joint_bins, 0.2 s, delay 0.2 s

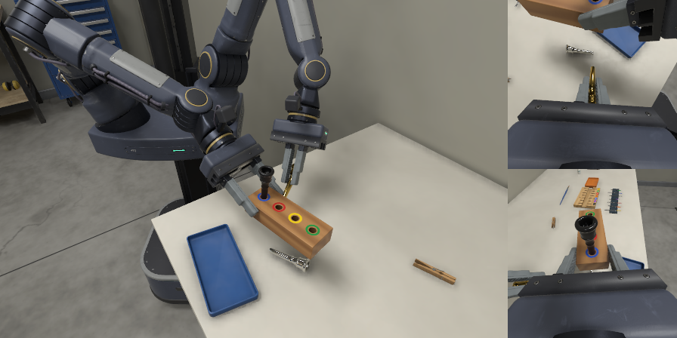R joints -33 68 26 79 58 -27 91, 516 324 152, 60 62 -51, 74 -68 4, 56. L joints 36 10 -5 123 52 26 60, 408 377 110, 58 -21 -79, -45 -89 -10, 12. Torso joints 485. Camera 923 344 544, -78 -7 -62, -5 100 -5

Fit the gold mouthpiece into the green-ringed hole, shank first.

128 128 128 128 128 128 128 104 101 135 118 98 70 154 179 0 128
